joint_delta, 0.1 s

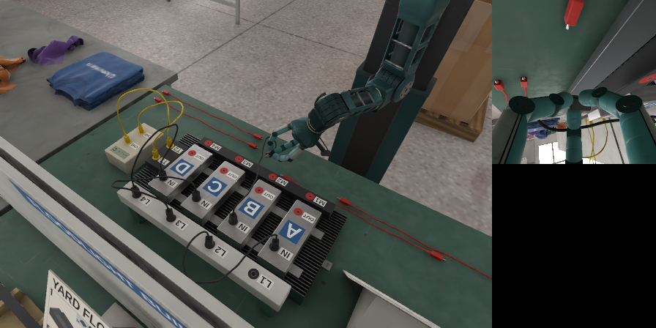R joints 18 -14 116 -28 -110 -1, 305 -193 100, 35 -57 -74, 87 -10 49, 12, tips 0 -11 150, 13 8 150, -14 8 152. Torso joints 811. Base. Camera 911 99 769, -56 -37 -74, -57 82 3

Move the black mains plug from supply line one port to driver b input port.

R524500500563535665489t500504499i497498498m509495496 B500500500
